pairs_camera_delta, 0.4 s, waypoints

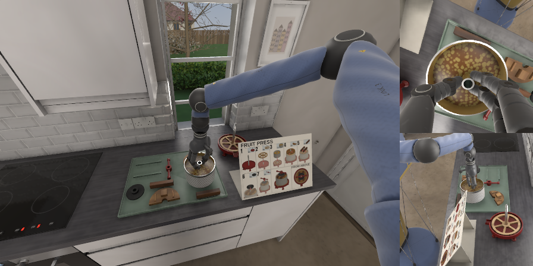R 1 158 759, -1 82 58, -86 30 -43, 11, tips 0 -18 176, 15 17 178, -15 15 178. Base. Camera 1624, 0 -81 -58

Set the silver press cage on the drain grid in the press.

position x=+68 y=-140 z=-3 rotation rx=-0.1 ry=+0.0 rz=+0.0 grip=-11 thumb thumb_x=+0 thumb_y=+25 thumb_z=-12 index index_x=+0 index_y=-19 index_z=-8 middle middle_x=+0 middle_y=-19 middle_z=-9 | base forward=+0 left=+0 turn_left=+0.0
